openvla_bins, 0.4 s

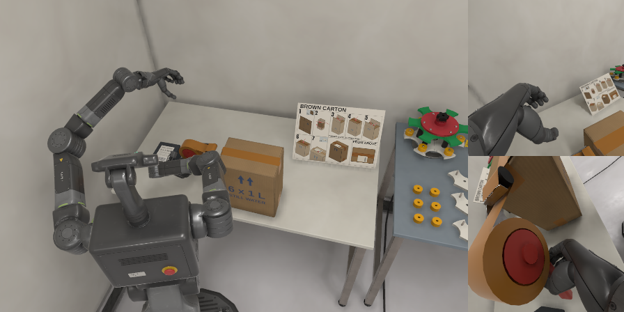R -212 18 1814, 18 -48 86, 79 59 16, 16, tips 11 29 124, 22 60 125, 5 60 126, -13 60 121, -29 59 109. L -226 -266 1492, 58 49 65, -33 87 -36, 58, tips 15 -11 125, 21 -83 125, 4 -83 125, -12 -84 121, -26 -82 111. Base. Camera 2228, -7 -68 -73

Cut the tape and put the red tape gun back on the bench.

134 130 128 137 96 157 4 128 128 128 128 128 128 128 128 128 128 128 128 128 128 128 129 128 128 128 128 128 152 128 128 128 128 128 128 128 128 128 128 128 128 128 128 128 128 128 128
